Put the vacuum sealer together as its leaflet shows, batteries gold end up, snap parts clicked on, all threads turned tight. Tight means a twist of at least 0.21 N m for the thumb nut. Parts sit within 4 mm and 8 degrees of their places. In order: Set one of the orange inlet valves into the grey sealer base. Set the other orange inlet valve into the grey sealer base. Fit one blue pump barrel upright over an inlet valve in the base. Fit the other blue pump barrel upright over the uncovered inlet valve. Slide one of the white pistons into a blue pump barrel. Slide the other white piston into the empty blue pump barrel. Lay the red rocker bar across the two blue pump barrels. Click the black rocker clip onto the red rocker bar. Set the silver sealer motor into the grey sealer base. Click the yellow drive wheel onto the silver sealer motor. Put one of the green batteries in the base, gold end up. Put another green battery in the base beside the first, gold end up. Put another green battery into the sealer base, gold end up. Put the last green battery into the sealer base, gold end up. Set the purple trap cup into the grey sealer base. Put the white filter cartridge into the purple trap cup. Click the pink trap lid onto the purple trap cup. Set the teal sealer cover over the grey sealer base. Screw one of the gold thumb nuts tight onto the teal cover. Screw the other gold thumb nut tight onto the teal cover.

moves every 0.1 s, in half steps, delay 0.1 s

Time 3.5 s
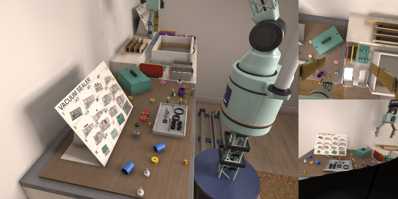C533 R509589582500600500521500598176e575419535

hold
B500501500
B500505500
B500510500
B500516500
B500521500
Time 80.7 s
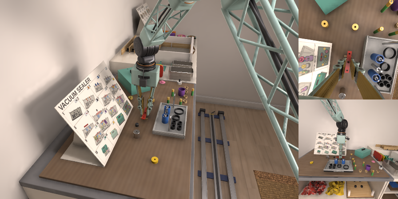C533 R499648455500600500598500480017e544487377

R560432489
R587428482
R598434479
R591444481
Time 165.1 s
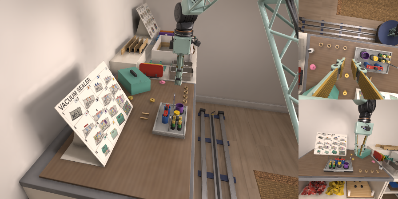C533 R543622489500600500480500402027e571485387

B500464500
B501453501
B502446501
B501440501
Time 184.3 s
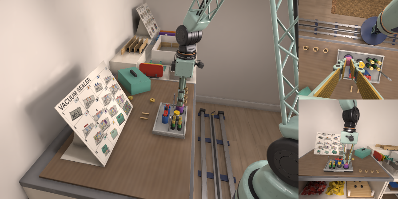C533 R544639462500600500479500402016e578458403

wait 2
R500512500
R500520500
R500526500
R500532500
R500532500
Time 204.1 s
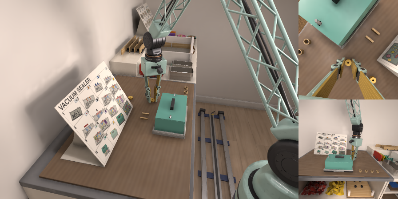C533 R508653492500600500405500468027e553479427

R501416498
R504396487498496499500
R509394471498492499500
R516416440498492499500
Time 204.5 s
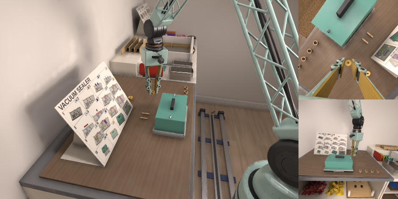C533 R508637491500600500405500468027e558473420

R524444411498490499500
R529468388499488498500
R534478379497488497500
R535484375496488499500
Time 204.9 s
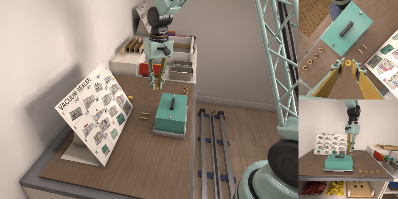C533 R514623472500600502408500460027e569459398

R535486375494486498500
R533486374494488498500
R533486376494488498500
R533488383494490498500
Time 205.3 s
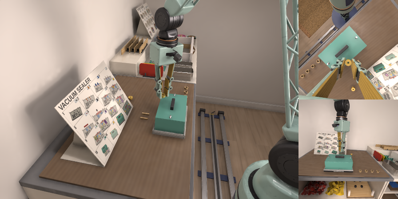C533 R521620446500600502412501452027e578451380

R530494392494492498500
R522504419494494498500
R515514448
R507526477
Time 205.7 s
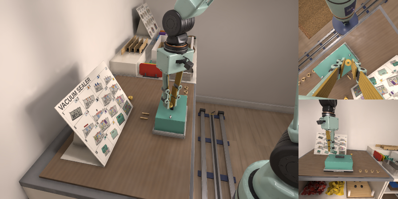C533 R527619426500600503415501447027e584448370

R502530492
R498524499
R500514500
R500508500
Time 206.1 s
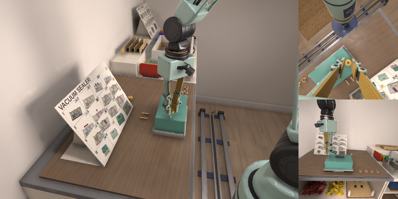C533 R527624425500600500415500447027e581449373

R500504500
R500502500
R500502500
hold
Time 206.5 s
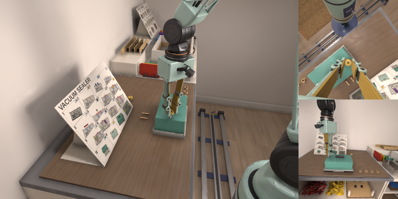C533 R527625425500600500415500447027e580449373

hold
hold
R500502500
R500506500
R500506500
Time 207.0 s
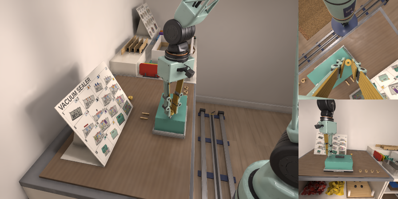C533 R527626425500600500415500447027e580449374

R500506500
R501508498
R500510500
R500506500
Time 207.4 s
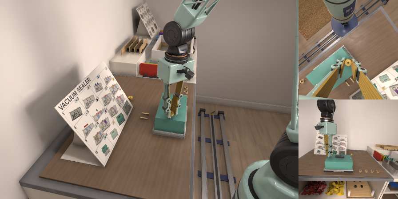C533 R527628425500600500415500447027e579450375

hold
hold
R500504500
R500508500
R500508500
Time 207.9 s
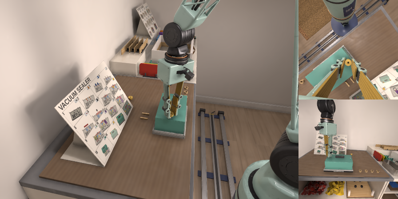C533 R527629425500600500415500447027e578450376

hold
hold
R500502500
R500504500
R500506500
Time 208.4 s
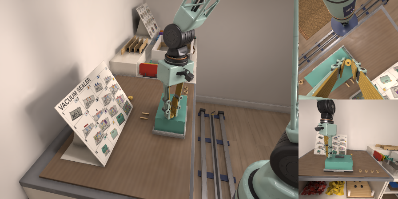C533 R527629425500600500415500447027e578450376

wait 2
R500506500500534500500
R500506500500568500500
R500506500500584500500
R500506500500584500500
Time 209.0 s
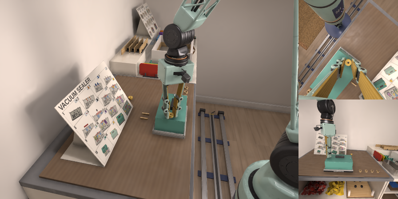C533 R527629425500600500402500483027e578450376

R502506501500586500500
R502506501500586500500
R502506501500586500500
R502506501501586498500
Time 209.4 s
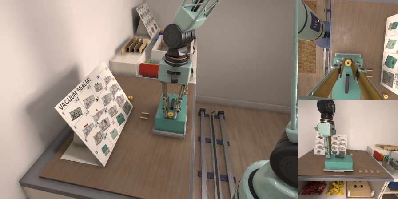C533 R527629425500600500407500536027e578450376

R502506501501586498500
R502506501500584500500
R502506501500584500500
R502506501500586500500
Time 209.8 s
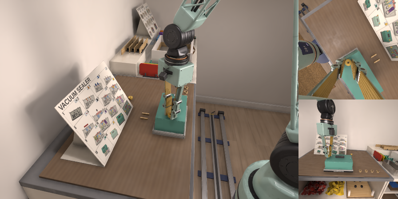C533 R527629425499600500451500587027e578450376

R502506501501586498500
R502506499500586500500
R502506499498586499500
R502506499500586500500
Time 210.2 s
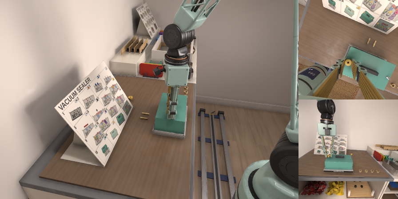C533 R527630425499600500510500599027e578450376

R502506499499586498500
R502506499501584498500
R501506498498584499500
R501506498500586500500
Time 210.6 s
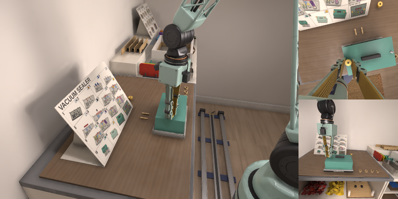C533 R527630425500600500565500576027e578450376

R501506498500586500500
R501506498500586500500
R501504498498586499500
R501504498498586499500
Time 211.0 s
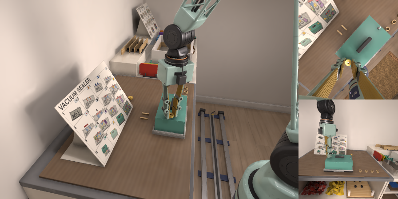C533 R527630425500600501595500531027e578450376

R501504498500586500500
R501504498500586500500
R501504498500586500500
R501504498498584499500
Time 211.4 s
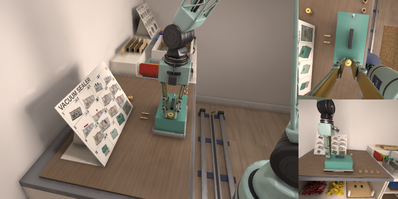C533 R527630425500600500593500463027e578450376

R501504498500584500500
R500504500500586500500
R501504498500586500500
R500504500500586500500
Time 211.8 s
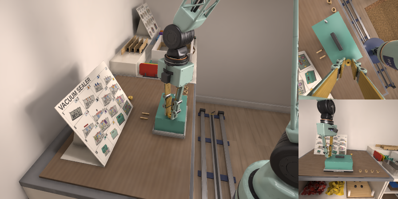C533 R527630425501600500554500416027e577450376

R500504500500586500500
R500504500500586500500
R500504500500586500500
R500504500500584500500
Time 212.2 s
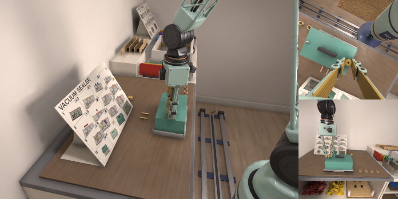C533 R527630425500600500496500400027e577450376

R500504500500584500500
R500504500500576500500
R500504500500546500500
hold
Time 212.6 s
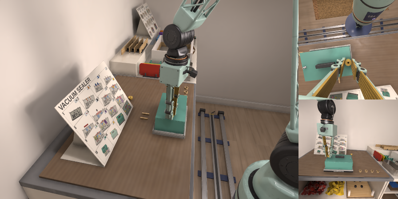C533 R527630425500600500449500414027e577450376

hold
R500504500500500500510
R500504500500500500509
hold
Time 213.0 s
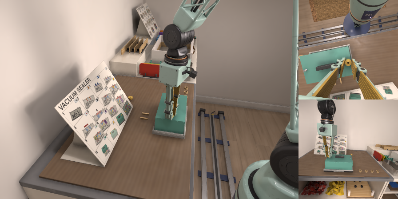C533 R527630425500600500448500414027e577450376

hold
R500502500
R500498500500476500500
R500498500500442500500
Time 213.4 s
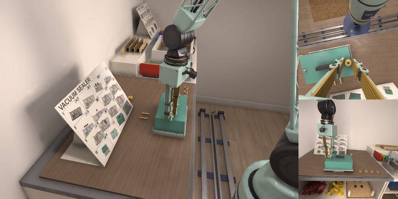C533 R527630425500600500453500412036e577450377

R500496500500420500500
R500498500500416500500
R500498500500416500500
R500500500500414500500
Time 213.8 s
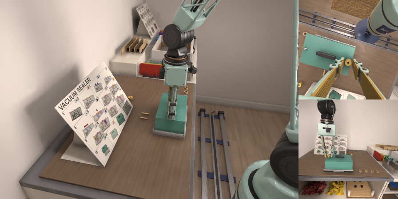C533 R527630425501600500511500401036e577450376

R500500500499414502500
R500500500499416502500
R500500500500416500500
R500500500500414500500
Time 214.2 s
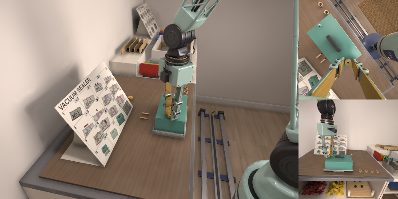C533 R527630425500600500567500426036e578450376

R500500500500416500500
R500500500500416500500
R500500500500416500500
R499500502500416500500
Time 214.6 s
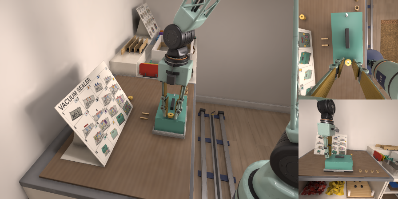C533 R527630425500600500598500478036e578450376

R500500500500414500500
R500500500500414500500
R500500500500416500500
R500500500500416500500
